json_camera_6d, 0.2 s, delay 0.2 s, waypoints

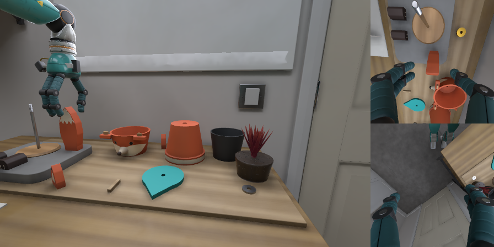R 316 -181 -15, 0 97 23, -69 -16 70, 126, tips 0 -75 146, 12 74 147, -12 74 147. L -332 -42 497, -1 98 17, 15 -17 97, 71, tips 0 45 145, 12 -43 147, -12 -43 147. Base. Head 46 13. Camera 227, 0 -97 -22
{"right": {"position": [0.316, -0.181, -0.015], "rotation": [-0.719, 0.158, -0.677, -0.695, -0.161, 0.701], "gripper": 0.126, "thumb": [0.000, -0.075, 0.146], "index": [0.012, 0.074, 0.147], "middle": [-0.012, 0.074, 0.147]}, "left": {"position": [-0.332, -0.042, 0.497], "rotation": [-0.988, -0.039, 0.147, 0.152, -0.170, 0.974], "gripper": 0.071, "thumb": [0.000, 0.045, 0.145], "index": [0.012, -0.043, 0.147], "middle": [-0.012, -0.043, 0.147]}, "base": [0.000, 0.000, 0.000], "head": [0.800, 0.226]}

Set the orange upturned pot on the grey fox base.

{"right": {"position": [0.316, -0.182, -0.016], "rotation": [-0.718, 0.155, -0.678, -0.696, -0.162, 0.700], "gripper": 0.126, "thumb": [0.000, -0.075, 0.146], "index": [0.012, 0.074, 0.147], "middle": [-0.012, 0.074, 0.147]}, "left": {"position": [-0.280, -0.077, 0.490], "rotation": [-0.987, -0.045, 0.154, 0.159, -0.164, 0.974], "gripper": 0.102, "thumb": [0.000, 0.060, 0.145], "index": [0.012, -0.059, 0.147], "middle": [-0.012, -0.059, 0.147]}, "base": [0.000, 0.000, 0.000], "head": [0.798, 0.226]}
